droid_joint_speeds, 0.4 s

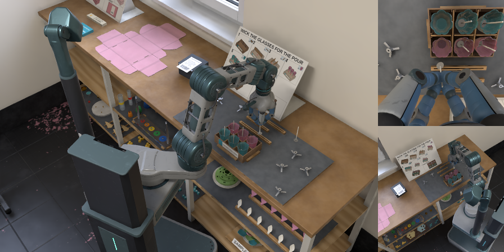R joints 66 -42 10 105 1 65 -47, 454 -301 157, 1 -1 -100, 92 38 1, 0, tips 0 -6 157, 8 0 158, 0 9 158, -8 0 158. Torso joints 541. Base. Camera -783 -666 1385, 62 35 -70, 46 -89 -4

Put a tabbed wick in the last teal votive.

[0.18, -0.25, -0.61, 0.72, 0.00, -0.11, 0.07, 1.00, 0.000, 0.000, 0.000, 0.000, 0.000, 0.000, 0.000, 0.000, 0.000, 0.000, 0.000, 0.000, 0.000, 0.000, 0.000, 0.000]
